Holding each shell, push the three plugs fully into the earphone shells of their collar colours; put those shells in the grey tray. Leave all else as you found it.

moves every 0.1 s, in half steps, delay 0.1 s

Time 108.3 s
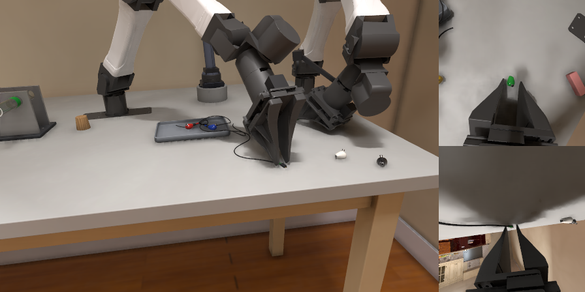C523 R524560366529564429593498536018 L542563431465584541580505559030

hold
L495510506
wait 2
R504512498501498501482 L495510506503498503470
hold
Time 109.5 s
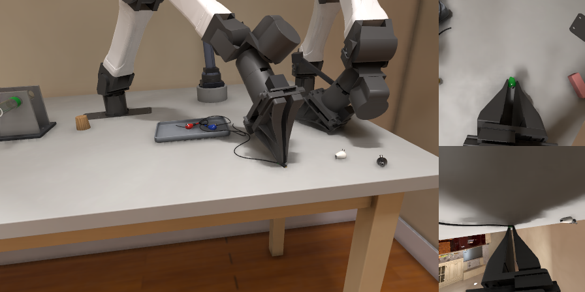C523 R524560367529564429593498537005 L542563431464583542580505560015

R481446537496492502500 L479450470487492505500
R475434553492490500500 L463446460478488506500
R467434570489486500500 L449450464475482509500
R459446582486482500500 L442458471476480514500
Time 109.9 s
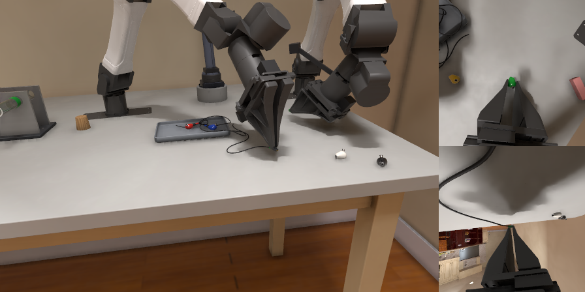C523 R520551376533563429591501542005 L537555426459586531575513565015

R452460589486478503500 L437466477478480515500
R449472589487478505500 L436472478479480513500
R449482592486478503500 L433474478478480512500
R449486592486478503500 L433476478476482514500
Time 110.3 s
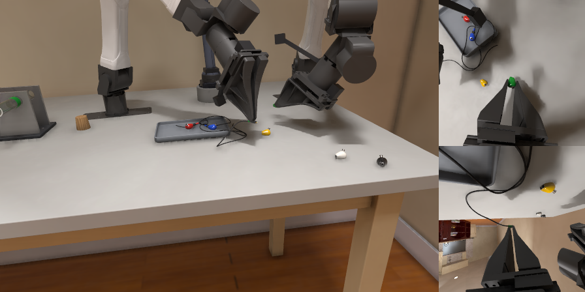C523 R511546394542558430583506555005 L525551421449585513564528572015

R451488594485476502500 L433478481476482514500
R455488589486476500500 L434480485479484513500
R458492589486476500500 L439482492481484512500
R466496580485478502500 L447484495483486509500
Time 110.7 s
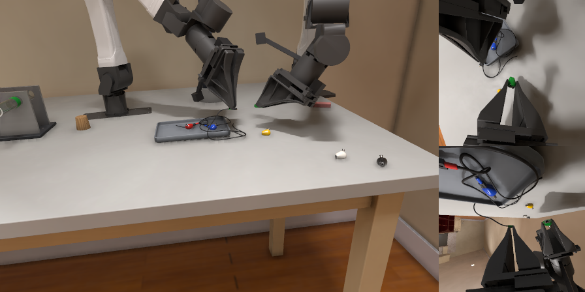C523 R502545412553553434573512568005 L513548417443582494553542574015

R480500563486480500500 L456488500486488506500
R497502541489484500500 L465490503489492506500
R512500517493490499500 L476492505
R520500502497494497500 L485494505494498503500
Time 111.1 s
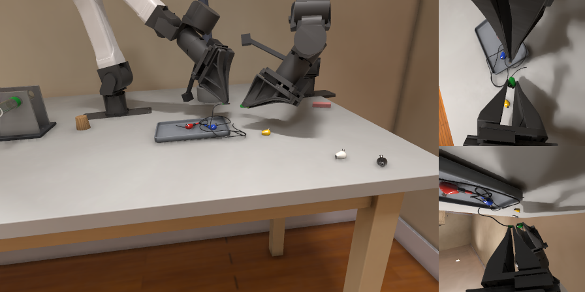C523 R501545421560549437565517574005 L506547417441579487547548574015

R515504498
L494496503
L497494500
hold
